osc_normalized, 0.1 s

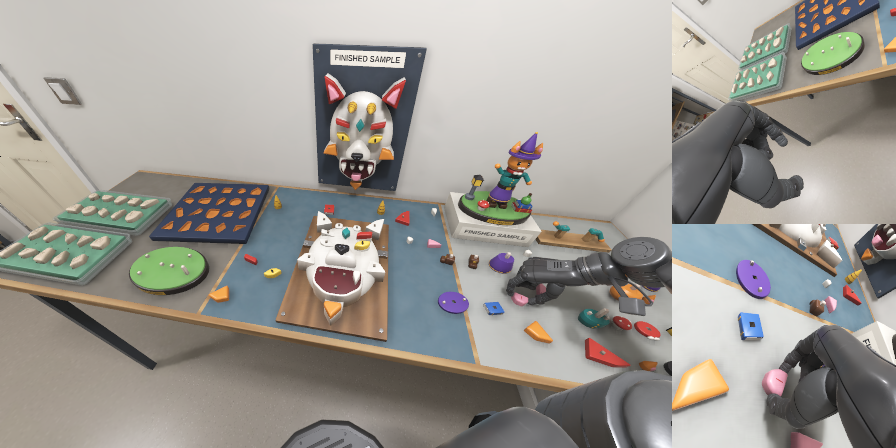R 221 -583 17, 0 0 -100, 81 59 0, 15, tips 15 26 124, 15 68 125, 6 45 63, -10 43 56, -22 42 51. L 273 418 225, 0 0 -100, -100 0 0, 24, tips 15 -20 124, 15 -74 125, 6 -44 74, -10 -40 66, -21 -39 59. Base. Camera 87 -30 549, 69 -27 -68, -35 -94 1

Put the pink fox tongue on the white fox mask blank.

[0.004, 0.015, 0.083, 0.000, 0.000, 0.000, 1.00, 0.000, 0.000, 0.000, 0.000, 0.000, 0.000, 0.000, 0.000, 0.000, 0.000, 0.000, 0.000, 0.000, 0.000, 0.000, 0.001, -0.002, 0.001, 0.000, 0.000, 0.000, 0.49, 0.000, 0.000, 0.000, 0.000, 0.000, 0.000, 0.000, 0.000, 0.000, 0.000, 0.000, 0.000, 0.000, 0.000, 0.000, 0.000, 0.000, 0.000]
